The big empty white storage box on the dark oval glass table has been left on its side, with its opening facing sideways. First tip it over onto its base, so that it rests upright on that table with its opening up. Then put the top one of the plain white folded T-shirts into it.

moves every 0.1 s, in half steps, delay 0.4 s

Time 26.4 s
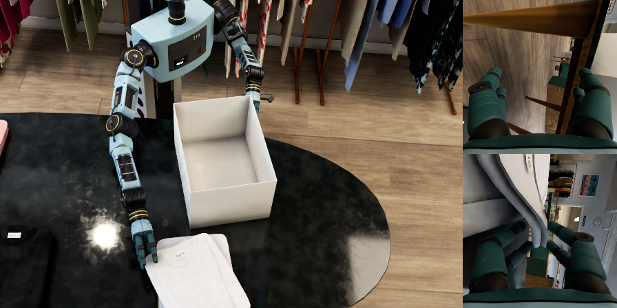C553 R460901440529519406510402484029t519472631i519517632m481518632r481480632e425890566 L547942622494542410497409458112t518566631i519434631m481434631r481566631e532931745

Rt500523490i500465476r500542473
Rm500464476
hold
hold
Rt500512496i500481490m500480490r500523489
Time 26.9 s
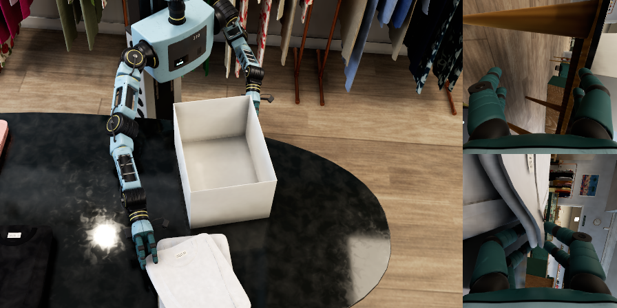C553 R460901440528519406510402484017t519479629i519512630m481514630r481481631e426890566 L547942622494542410497409458112t518566631i519434631m481434631r481566631e532931745

Rt500499500i500499500m500499500r500499500
Rt500498500i500502500m500502500r500498500
Rt500496500i500504500m500504500r500496500
Rt500494500i500512500m500511500r500493499
Rt500493501i500514500m500512500r500493499
Rt500492502i500510501m500509501r500495500
Rt500493502r500499500
R501498503t500493502
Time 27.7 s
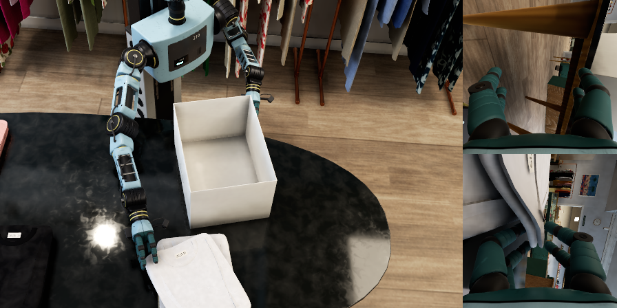C553 R460901440528519406510402484024t519476629i519516630m481517630r481477632e426890566 L547942622494542410497409458112t518566631i519434631m481434631r481566631e532931745

R501494503
R506492505
R517492511t500497500
R528494515
R536496517t501499500
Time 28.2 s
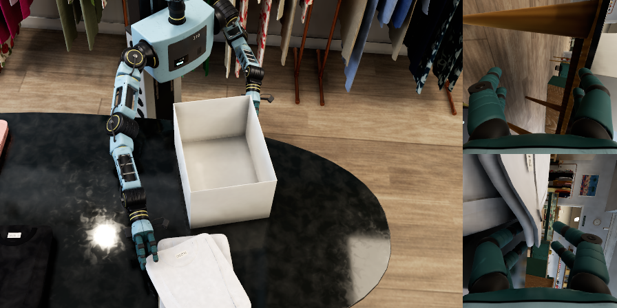C553 R460901440529519406510402484043t518468631i519527631m481527631r481472631e426890566 L547942622494542410497409458112t518566631i519434631m481434631r481566631e532931745

R531498514
R519498510t501500500
Rt500501499
hold
Rt500501499
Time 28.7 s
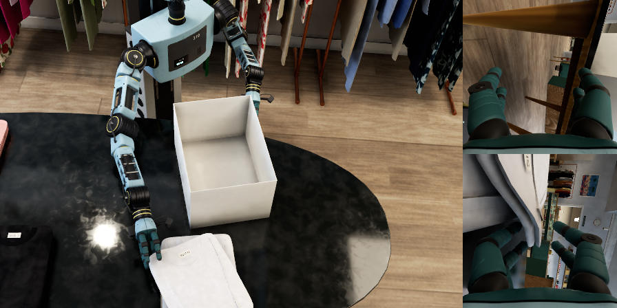C553 R464900442528519406511402484045t518466632i519527631m481527631r481472631e426892567 L547942622494542410497409458112t518566631i519434631m481434631r481566631e532931745

Rt500501500
hold
hold
Rt500505500i500495500m500495500r500506500
hold
Rt500505500m500495500
